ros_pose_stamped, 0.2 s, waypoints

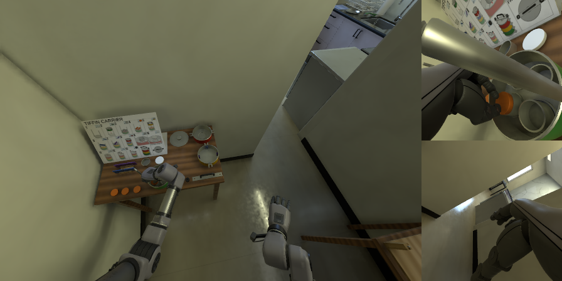R 362 -267 156, 25 -40 -88, 96 2 27, 96, tips 15 -12 123, 26 105 124, 5 106 125, -16 106 122, -40 102 103. L 397 395 72, -32 20 -93, -35 -93 -8, 2, tips 15 -33 123, 21 -56 125, 5 -44 74, -11 -40 66, -27 -38 59. Base. Head 12 58. Camera 228 14 886, 53 11 -84, 21 -98 0
right_pose: {position: {x: 0.3618, y: -0.2669, z: 0.1557}, orientation: {x: 0.699, y: 0.671, z: -0.049, w: 0.241}}
right_gripper: {position: 0.0960}
right_thumb: {thumb_x: 0.0150, thumb_y: -0.0121, thumb_z: 0.1231}
right_index: {index_x: 0.0259, index_y: 0.1054, index_z: 0.1244}
right_middle: {middle_x: 0.0050, middle_y: 0.1063, middle_z: 0.1253}
right_ring: {ring_x: -0.0161, ring_y: 0.1062, ring_z: 0.1217}
right_little: {little_x: -0.0397, little_y: 0.1020, little_z: 0.1032}
left_pose: {position: {x: 0.3974, y: 0.3950, z: 0.0718}, orientation: {x: -0.967, y: 0.169, z: 0.176, w: 0.071}}
left_gripper: {position: 0.0020}
left_thumb: {thumb_x: 0.0152, thumb_y: -0.0332, thumb_z: 0.1234}
left_index: {index_x: 0.0213, index_y: -0.0565, index_z: 0.1245}
left_middle: {middle_x: 0.0050, middle_y: -0.0438, middle_z: 0.0739}
left_ring: {ring_x: -0.0113, ring_y: -0.0403, ring_z: 0.0656}
left_little: {little_x: -0.0271, little_y: -0.0378, little_z: 0.0590}
base: {forward: 0.0000, left: 0.0000, turn_left: 0.000}
head: {pan: 0.206, tilt: 1.004}

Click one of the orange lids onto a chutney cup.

right_thumb: {thumb_x: 0.0150, thumb_y: -0.0120, thumb_z: 0.1231}
left_pose: {position: {x: 0.3975, y: 0.3950, z: 0.0708}, orientation: {x: -0.967, y: 0.169, z: 0.176, w: 0.071}}
left_gripper: {position: 0.0000}
left_thumb: {thumb_x: 0.0178, thumb_y: -0.0549, thumb_z: 0.1149}
left_index: {index_x: 0.0198, index_y: -0.0363, index_z: 0.1139}
left_middle: {middle_x: 0.0050, middle_y: -0.0437, middle_z: 0.0720}
left_ring: {ring_x: -0.0113, ring_y: -0.0402, ring_z: 0.0637}
left_little: {little_x: -0.0271, little_y: -0.0377, little_z: 0.0569}
